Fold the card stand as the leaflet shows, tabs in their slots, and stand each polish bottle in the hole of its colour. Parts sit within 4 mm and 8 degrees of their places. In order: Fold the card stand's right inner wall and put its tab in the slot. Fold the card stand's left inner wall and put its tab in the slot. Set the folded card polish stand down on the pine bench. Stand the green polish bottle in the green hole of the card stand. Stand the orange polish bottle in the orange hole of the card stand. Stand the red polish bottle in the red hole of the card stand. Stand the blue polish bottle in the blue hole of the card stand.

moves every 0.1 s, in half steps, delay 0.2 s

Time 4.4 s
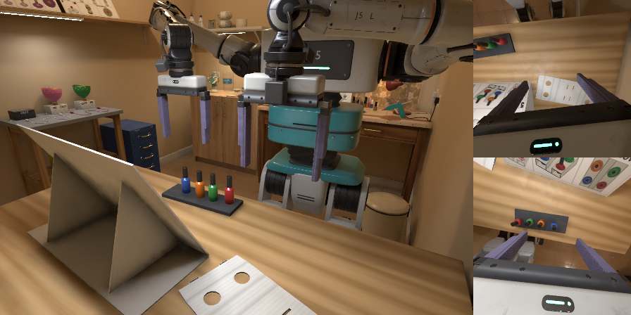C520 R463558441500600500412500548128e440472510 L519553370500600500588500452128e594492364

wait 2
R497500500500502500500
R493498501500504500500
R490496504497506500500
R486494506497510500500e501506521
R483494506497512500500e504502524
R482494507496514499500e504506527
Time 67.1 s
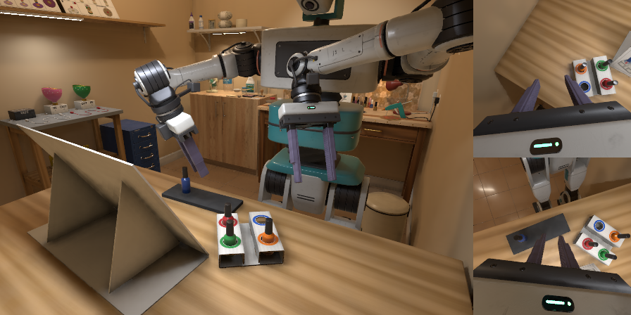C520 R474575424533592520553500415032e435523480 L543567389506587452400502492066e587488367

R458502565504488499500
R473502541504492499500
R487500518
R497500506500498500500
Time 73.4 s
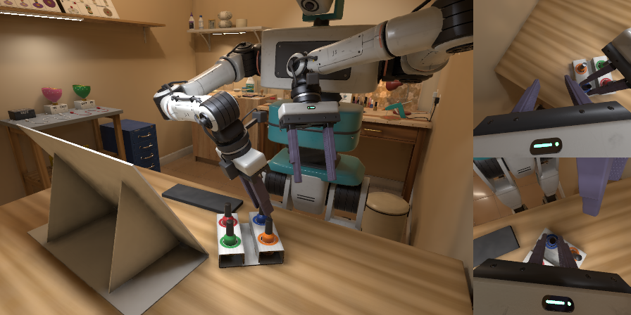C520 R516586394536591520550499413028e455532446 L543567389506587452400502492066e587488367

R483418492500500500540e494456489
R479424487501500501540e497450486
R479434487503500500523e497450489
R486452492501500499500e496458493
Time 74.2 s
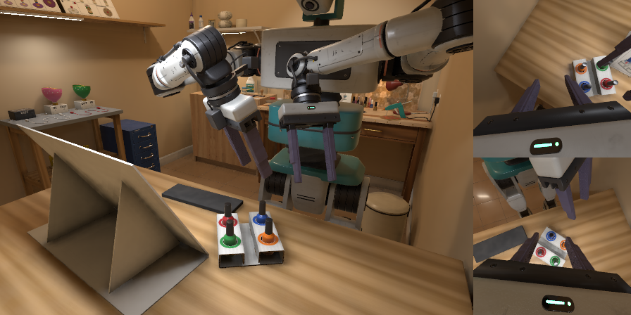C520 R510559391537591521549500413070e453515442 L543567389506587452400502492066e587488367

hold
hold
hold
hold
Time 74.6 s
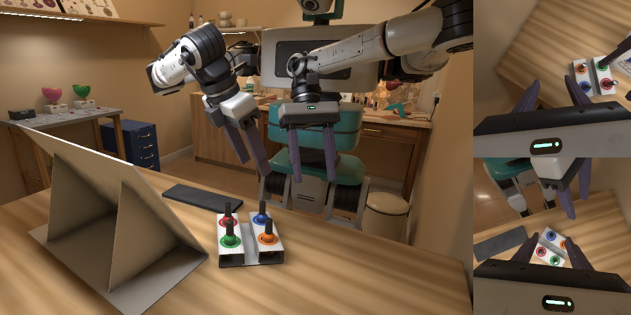C520 R510559391537591521549500413070e453515442 L543567389506587452400502492066e587488367

hold
hold
hold
hold
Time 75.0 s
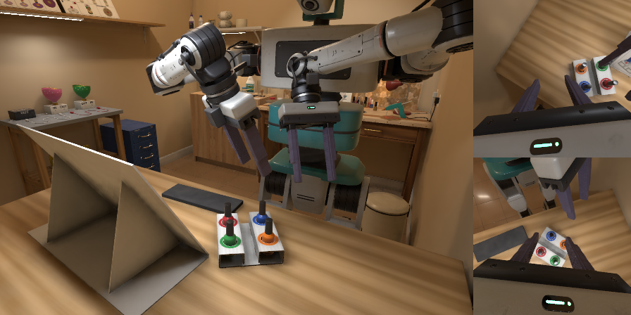C520 R510559391537591521549500413070e453515442 L543567389506587452400502492066e587488367

done
